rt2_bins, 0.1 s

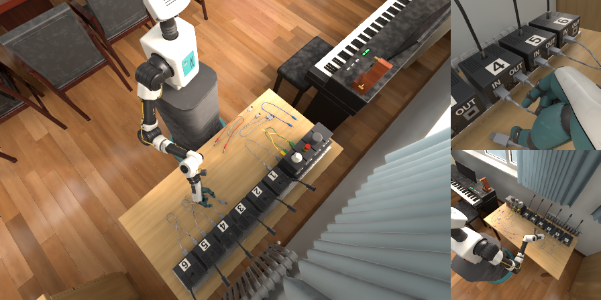R 513 -430 85, 67 20 -71, 29 -96 0, 17, tips 15 25 125, 15 69 125, 6 43 74, -10 40 66, -21 39 60. Base. Camera 650 -501 1199, -20 28 -94, 81 58 0

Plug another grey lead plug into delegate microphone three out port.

0 127 129 123 128 128 136 211 128 128 128 128 128 128 128 128 128 128 128 128 128 128 128 128 128 128
